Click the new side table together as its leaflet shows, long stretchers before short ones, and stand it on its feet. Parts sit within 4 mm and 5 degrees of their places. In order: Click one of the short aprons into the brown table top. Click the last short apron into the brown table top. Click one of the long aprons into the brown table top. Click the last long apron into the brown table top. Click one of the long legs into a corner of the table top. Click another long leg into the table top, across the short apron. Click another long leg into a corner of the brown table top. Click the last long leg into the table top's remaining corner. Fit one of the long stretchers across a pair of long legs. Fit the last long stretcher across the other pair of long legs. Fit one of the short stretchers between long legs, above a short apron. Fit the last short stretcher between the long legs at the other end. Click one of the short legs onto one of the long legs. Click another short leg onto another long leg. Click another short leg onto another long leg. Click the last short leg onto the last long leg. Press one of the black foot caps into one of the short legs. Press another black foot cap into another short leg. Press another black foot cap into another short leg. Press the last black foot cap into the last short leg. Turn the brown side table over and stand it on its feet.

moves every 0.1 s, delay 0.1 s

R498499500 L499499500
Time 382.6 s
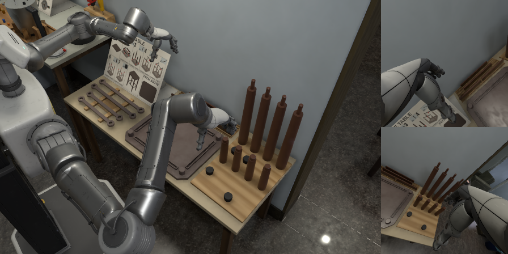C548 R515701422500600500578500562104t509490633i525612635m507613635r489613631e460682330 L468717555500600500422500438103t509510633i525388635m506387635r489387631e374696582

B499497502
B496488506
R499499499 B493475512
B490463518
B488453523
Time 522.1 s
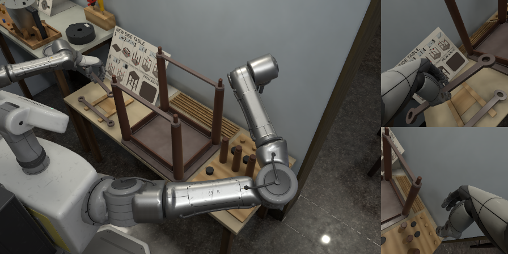C548 R553701470500600500524500597052t513516634i525585635m507585635r489585632e550682362 L385753561503600500416503446012t516466634i525437635m507437635r488438632e297704488

L503430496499513498500t502475491
L503430496500513498500t502475491
L507431493500514498500t502475491
L512433489499515497500t502475491
L521437484499516497500t502475491
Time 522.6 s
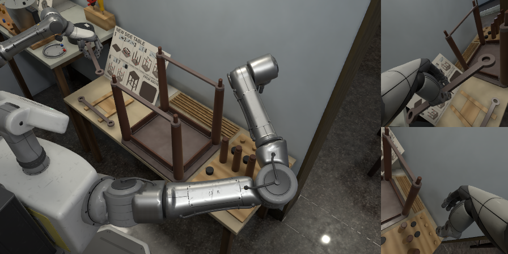C548 R553701470500600500524500597052t513516634i525585635m507585635r489585632e550682362 L388717558507600500406506467012t516466634i525437635m507437635r488439632e300689491

L529443479500517498500t502475491e529479514
L539454472500518498500t502475491
L546465467500518497500t502475491
L551479464500516497500t502475491m499505498r501506497
L553488463500515497500t502475491
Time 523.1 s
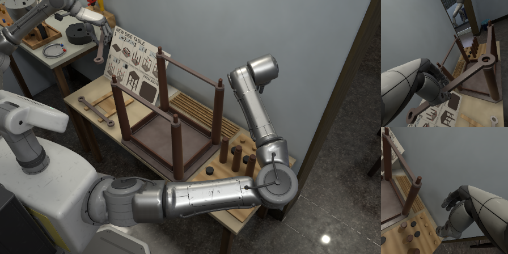C548 R553702470500600500524500597052t513516634i525585635m507585635r489585632e550682362 L407693544511599497401511498012t516466634i525437635m507437635r488439632e313681497

L554496462499514498500t502475491e535501511
L555501461499513498500t502475491r500504498e535502509
L555504461500512497500t502475491
L555504462500512497500t502475491
L554503462500513497500t502475491
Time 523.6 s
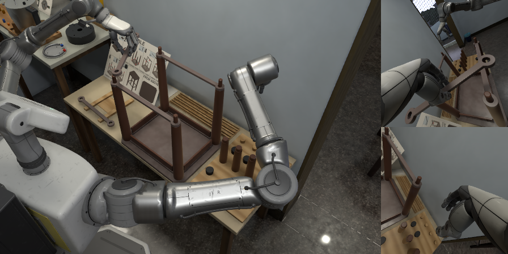C548 R553702470500600500524500597052t513516634i525585635m507585635r489585632e550682362 L437693524513599494404514522012t516466634i525437635m506437635r489438631e331681502

L554504461500513497500t502475491
L554505461500513497500t502475491e548505502
L554504462500512497500t502475491e552501500
L554504462500512497500t502475491e552503496
L554504462500512497500t502475491e556502493
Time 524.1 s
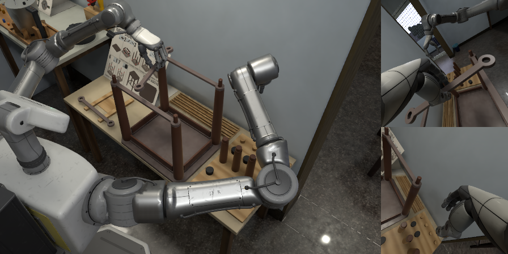C548 R553702470500600500524500597052t513516634i525585635m507585635r489585632e550682362 L466696503515598490412518544012t516466634i525437635m506437635r489438631e356683504

L554504462500512497500t502475491e557502489
L553503462500512497500t502475491e557500485
L551504464501512497500t502475491
L547504467501511497500t502475491
L536506474500508498500t502475491
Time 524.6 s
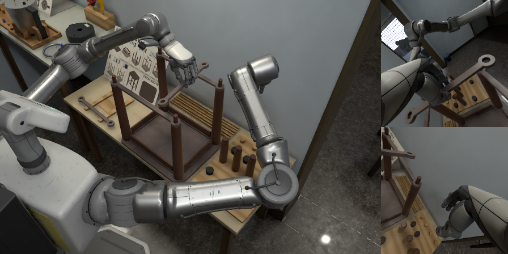C548 R553702470500600500524500597052t513516634i525585635m507585635r489585632e550682362 L495698483516598487425521563012t516466634i525437635m506437635r489438631e386683497

L523508483500505498500t502475491
L510508492t502475491
L502507498t502475491
L499504500t502475491
Lt502475491
